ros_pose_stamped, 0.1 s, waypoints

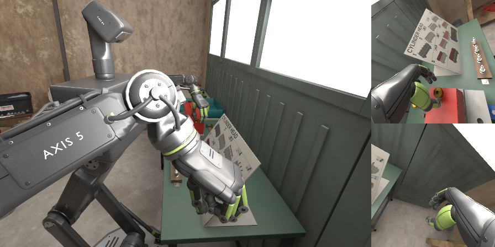R 410 -325 1137, 0 0 -100, 100 1 0, 25, tips 15 27 124, 24 67 126, 6 67 125, -10 40 66, -21 39 60. L 300 397 1010, 0 0 -100, -72 69 0, 46, tips 15 -14 124, 24 -75 125, 6 -75 125, -10 -40 66, -21 -39 60. Base. Camera 400 -566 1403, -16 90 -40, 98 19 3
right_pose: {position: {x: 0.4102, y: -0.3247, z: 1.1367}, orientation: {x: -0.705, y: -0.709, z: 0.002, w: 0.000}}
right_gripper: {position: 0.0247}
right_thumb: {thumb_x: 0.0147, thumb_y: 0.0270, thumb_z: 0.1242}
right_index: {index_x: 0.0241, index_y: 0.0668, index_z: 0.1256}
right_middle: {middle_x: 0.0061, middle_y: 0.0666, middle_z: 0.1254}
right_ring: {ring_x: -0.0099, ring_y: 0.0399, ring_z: 0.0659}
right_little: {little_x: -0.0212, little_y: 0.0388, little_z: 0.0596}
left_pose: {position: {x: 0.2997, y: 0.3971, z: 1.0101}, orientation: {x: -0.391, y: 0.920, z: 0.000, w: 0.001}}
left_gripper: {position: 0.0458}
left_thumb: {thumb_x: 0.0146, thumb_y: -0.0138, thumb_z: 0.1241}
left_index: {index_x: 0.0236, index_y: -0.0746, index_z: 0.1254}
left_middle: {middle_x: 0.0063, middle_y: -0.0746, middle_z: 0.1250}
left_ring: {ring_x: -0.0099, ring_y: -0.0403, ring_z: 0.0661}
left_little: {little_x: -0.0209, little_y: -0.0389, little_z: 0.0597}
base: {forward: 0.0000, left: 0.0000, turn_left: 0.000}

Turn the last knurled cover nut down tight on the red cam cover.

right_pose: {position: {x: 0.4113, y: -0.3253, z: 1.1360}, orientation: {x: -0.703, y: -0.711, z: 0.003, w: 0.001}}
right_gripper: {position: 0.0249}
right_thumb: {thumb_x: 0.0146, thumb_y: 0.0271, thumb_z: 0.1242}
right_index: {index_x: 0.0242, index_y: 0.0671, index_z: 0.1256}
right_middle: {middle_x: 0.0061, middle_y: 0.0671, middle_z: 0.1255}
right_ring: {ring_x: -0.0100, ring_y: 0.0399, ring_z: 0.0657}
right_little: {little_x: -0.0209, little_y: 0.0388, little_z: 0.0596}
left_pose: {position: {x: 0.3082, y: 0.3971, z: 1.0095}, orientation: {x: -0.390, y: 0.921, z: -0.003, w: -0.001}}
left_gripper: {position: 0.0438}
left_thumb: {thumb_x: 0.0110, thumb_y: -0.0156, thumb_z: 0.1241}
left_index: {index_x: 0.0236, index_y: -0.0738, index_z: 0.1260}
left_middle: {middle_x: 0.0064, middle_y: -0.0739, middle_z: 0.1250}
left_ring: {ring_x: -0.0099, ring_y: -0.0403, ring_z: 0.0643}
left_little: {little_x: -0.0207, little_y: -0.0391, little_z: 0.0588}
base: {forward: 0.0001, left: 0.0002, turn_left: 0.000}
